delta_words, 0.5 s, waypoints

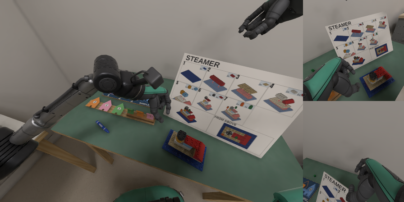R 289 84 377, -48 86 15, 29 0 96, 25, tips 16 19 106, 16 75 107, 6 43 74, -10 40 66, -22 39 60. L 53 284 204, 35 89 -28, -58 -3 -81, 16, tips 15 -25 124, 16 -68 125, 6 -44 74, -10 -40 66, -21 -39 59. Base. Head -8 34. Camera 432, 2 73 69, 100 -3 0

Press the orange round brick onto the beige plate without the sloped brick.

R right 0 open 1t500500500i500500500m500500500r500500500l501500499 L left 154 down 14 away 131 tipnear 1 ccw 17 open 1t499501501i499498500m500500500r500500499l500500500 B500500500
